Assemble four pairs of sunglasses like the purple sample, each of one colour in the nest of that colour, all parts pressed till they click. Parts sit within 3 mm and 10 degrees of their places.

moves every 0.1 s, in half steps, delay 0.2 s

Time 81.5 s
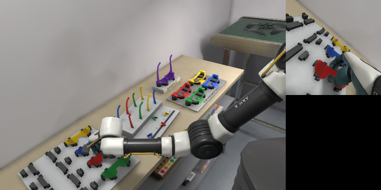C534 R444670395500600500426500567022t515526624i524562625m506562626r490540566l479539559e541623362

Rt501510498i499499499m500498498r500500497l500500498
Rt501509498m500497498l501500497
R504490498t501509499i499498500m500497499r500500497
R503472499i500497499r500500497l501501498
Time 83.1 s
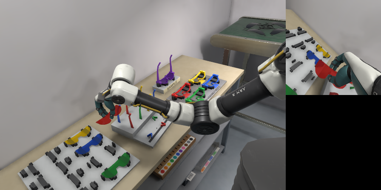C534 R458633415500600500415500552019t515527624i524561625m506561625r490542558l478541553e549621388

R527494532500490500500
R512496512
hold
hold
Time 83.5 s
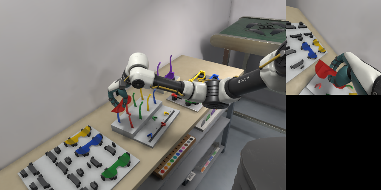C534 R468632429500600500408500540019t515527624i524561625m506561625r490542558l478541553e564615409

hold
B499499499
B497495494
B493489488
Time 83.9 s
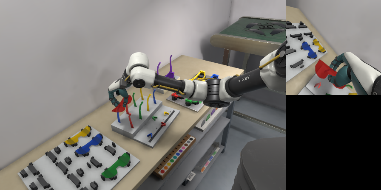C534 R468632429500600500408500540019t515527624i524561625m506561625r490542558l478541553e564614409

B489483482
B485478477
B482474472
B480470468
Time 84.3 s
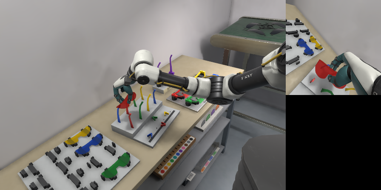C534 R474632437500600500410500543019t515527624i524561625m506561625r490542558l478541553e571614415

B479468465
B478467464
B477467464
B478467464
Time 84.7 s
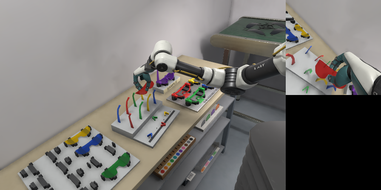C534 R496633462500600500414500551019t515527624i524561625m506561625r490542558l478541553e590614429

B479469466
B481472469
B483475473
B486479478
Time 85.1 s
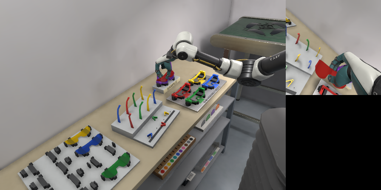C534 R523633485500600500420500560019t515527624i524561625m506561625r490542558l478541553e612614443

B490484483
B494490489
hold
hold
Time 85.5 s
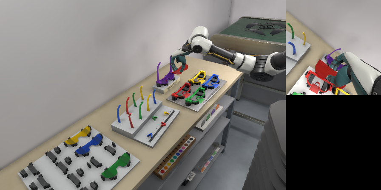C534 R543632499499600500425500566019t515527624i524561625m506561625r490542558l478541553e628614450

hold
hold
hold
hold
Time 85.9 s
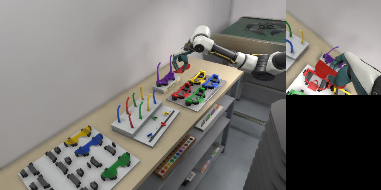C534 R544632500500600500425500567019t515527624i524561625m506561625r490542558l478541553e630615451

hold
hold
hold
R502518497
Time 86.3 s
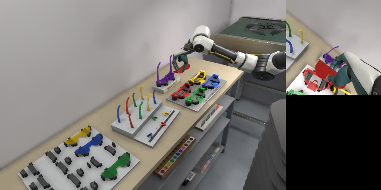C534 R544633501500600500425500567019t515527624i524561625m506561625r490542558l478541553e630614451

R504542498
R505562499503498499500
R505568499
R507560497502500501500
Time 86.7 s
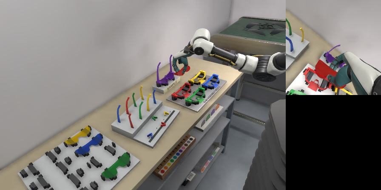C534 R545637500500600500425500567019t515527624i524561625m506561625r490542558l478541553e631616450

R505542496
R502520497
hold
hold
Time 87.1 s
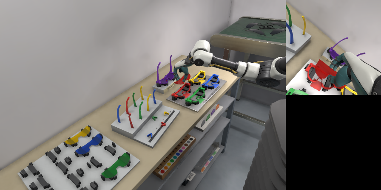C534 R546650500500600501425499566019t515527624i524561625m506561625r490542558l478541553e633620446

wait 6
R500496496
hold
hold
hold
R499518497
R498538496501498498500
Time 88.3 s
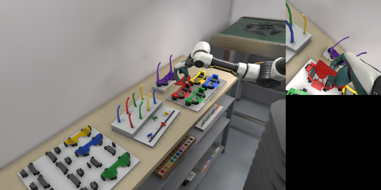C534 R546651500500600502425499566019t515527624i524561625m506561625r490542558l478541553e633620445

R498548496
R499544497
R502536497
R501524498
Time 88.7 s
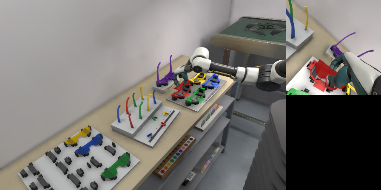C534 R545660500501600502424499565019t515527624i524561625m506561625r490542558l478541553e632623442

R499510497
hold
hold
R501496498
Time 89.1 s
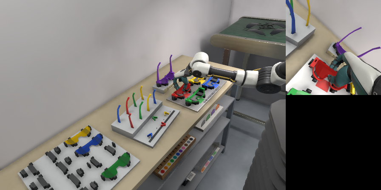C534 R545665500501600502424499565019t515527624i524561625m506561625r490542558l478541553e631624440

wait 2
Rt501504499i500499499m500498499
Rt501500500i500499500m500499500
Rt500498500i500502500m500502500
Rt500496500i500504500m500505500
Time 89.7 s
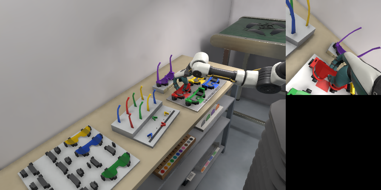C534 R545665500501600502424499565020t515527624i524562625m507561625r490542558l478541553e631624440

Rt499490500i500513500m500514500r500500502l500500501
Rt500491500i500513500m500513500r500499504l500500503
Rt500495500l501498505
Rr500500504
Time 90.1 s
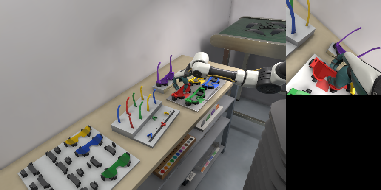C534 R545665500501600502424499565035t515520624i524570625m507570626r490541559l478541553e631624440

Rt500501500r500501503l501499503
Rr500500502
R503496495r500500502l500500502
R508494491
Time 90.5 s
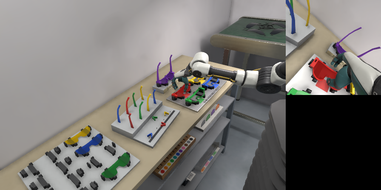C534 R545665500501600502424499565044t515517624i524576625m507576625r490541564l479539558e631624440

R514494488499500502500
R519496483r500499501
R523498481497500501500
R524498479
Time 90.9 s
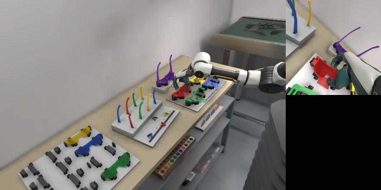C534 R547664498500600502424499565044t515518624i524576625m507576625r490541565l478539560e634624440

R519498483
hold
hold
hold
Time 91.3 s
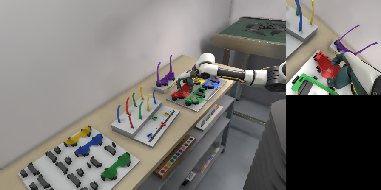C534 R552665495500600501424500565044t515518624i524576625m507576625r490540566l478539560e641624441

hold
hold
R499506497
R500514496
R500520496
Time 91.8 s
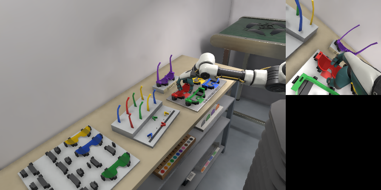C534 R552665495500600500424500565044t515518624i524576625m507576625r490540566l478539560e641624441

R502522497
R505530496
R505538496i500501501
R505538496
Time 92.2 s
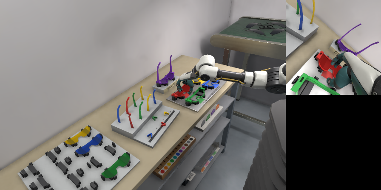C534 R551667495498600502424498565042t515518624i524575625m506575625r490540566l478539560e641625440

hold
Ri500503502m500503502
Rm500504502
Ri500504502m500505502
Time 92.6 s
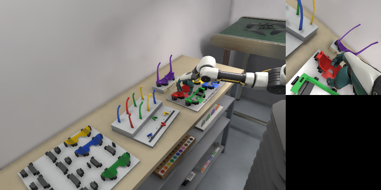C534 R551667495496600503424495565041t515518624i524573624m506573624r490540566l478539560e641625439

Ri500505502m501506502
R509532493i500506502
R508512495m501507502
R505488496i501506502m501506502
R501458498i500505501
R497426498i500501500m500501501
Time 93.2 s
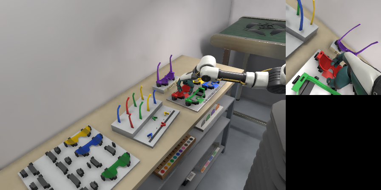C534 R552667495497600502424497565044t515518624i524576626m507577626r490540566l478539560e641625439

R498398496i500497499m499497499
R498382492498502499500m499496499
R485386477500506500500
R467406462500512500500
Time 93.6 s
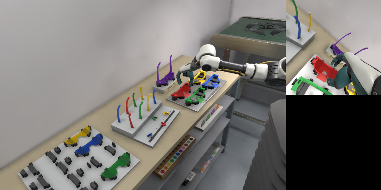C534 R551650495499600501425499566045t515518624i524577626m506578626r490540566l478539560e642620446

R446442442498518499500
R431472429499522497500
R423492417501526498500
R419496410501528498500
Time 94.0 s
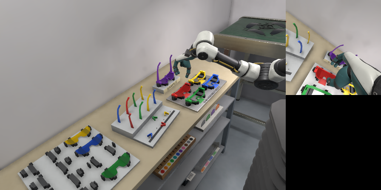C534 R543634486499600500432499573044t515518624i524576626m506576626r490540566l478539560e630621444

R420498408500528500500
R420498408500528500500
R430498419501524498500
R448498439501518498500
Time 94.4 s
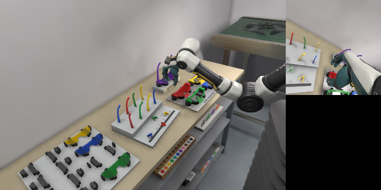C534 R526633467499600500449500586044t515518624i524576626m506576626r490540566l478539560e601627417

R469498463500512500500
R488498486
hold
hold
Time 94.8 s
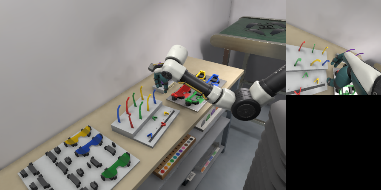C534 R516633456500600500460500592044t515518624i524576626m506576626r490540566l478539560e588623401

R502496497
hold
hold
R503498495
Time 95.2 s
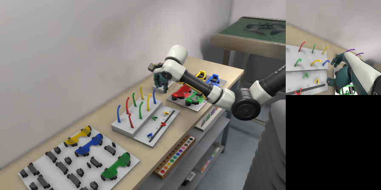C534 R516633457500600500460500591044t515518624i524576626m506576626r490540566l478539560e588623401

hold
R502496497
hold
hold
B500500501
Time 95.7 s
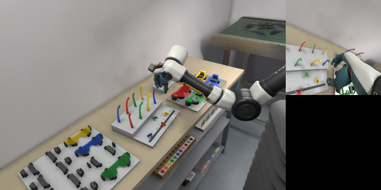C534 R516633456500600500460500591044t515518624i524576626m506576626r490540566l478539560e588623400

B502503508
B505508522
B509514538
B511520552
B513524561
